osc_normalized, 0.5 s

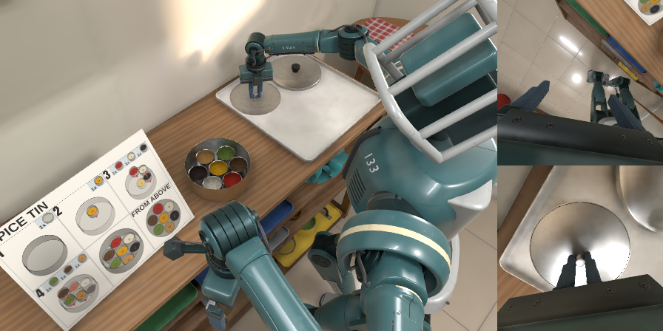R 533 -449 20, 0 -1 -100, -86 -51 1, 17. L 285 350 332, 0 0 -100, 0 -100 0, 110. Base. Camera 172 582 1006, 22 -58 -79, -93 -36 0

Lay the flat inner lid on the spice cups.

[0.003, 0.019, 0.175, 0.000, 0.002, 0.071, 0.83, 0.000, 0.000, 0.000, 0.000, 0.000, 0.000, -1.00, 0.000, 0.000, 0.000]
